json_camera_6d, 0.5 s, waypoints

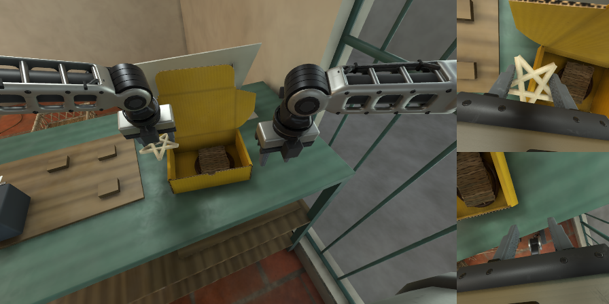R 112 16 485, -3 53 85, 98 -15 13, 50. L -186 -31 533, -9 37 92, 97 -18 17, 59. Base. Head -12 49. Camera 1329, 0 -66 -75
{"right": {"position": [0.112, 0.016, 0.485], "rotation": [-0.202, -0.836, 0.511, 0.979, -0.155, 0.133], "gripper": 0.050}, "left": {"position": [-0.186, -0.031, 0.533], "rotation": [-0.232, -0.910, 0.344, 0.969, -0.184, 0.166], "gripper": 0.059}, "base": [0.000, 0.000, 0.000], "head": [-0.208, 0.849]}

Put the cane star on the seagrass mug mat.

{"right": {"position": [0.112, 0.016, 0.486], "rotation": [-0.202, -0.836, 0.511, 0.979, -0.155, 0.134], "gripper": 0.050}, "left": {"position": [-0.048, -0.043, 0.560], "rotation": [-0.207, -0.917, 0.341, 0.975, -0.164, 0.150], "gripper": 0.056}, "base": [0.000, 0.000, 0.000], "head": [-0.208, 0.849]}
